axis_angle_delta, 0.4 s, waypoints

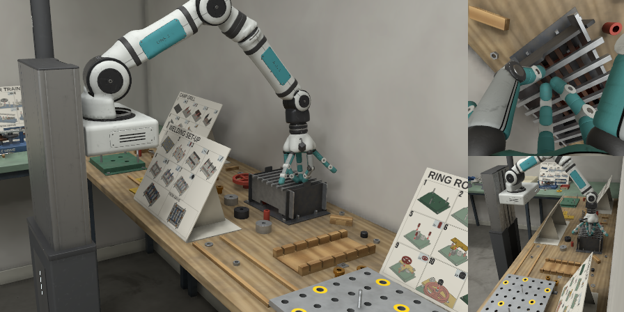R 647 -132 126, 1 -14 -99, -5 99 -14, 12, tips 0 -15 147, 112 -37 129, 8 11 147, -8 11 146, -111 -36 131. Base. Camera -382 -1400 654, 50 82 -27, 86 -52 1

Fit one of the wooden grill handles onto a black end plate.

position: 0.0 -0.1 2.0; rotation: -0.05 0.13 -0.99 0.5; gripper: 1.5; thumb: 0.0 -0.1 0.0; index: 0.0 0.1 0.0; middle: 0.1 0.2 0.0; ring: -0.1 0.2 0.0; little: -0.1 -0.1 -0.2
base: 0.0 0.0 0.0
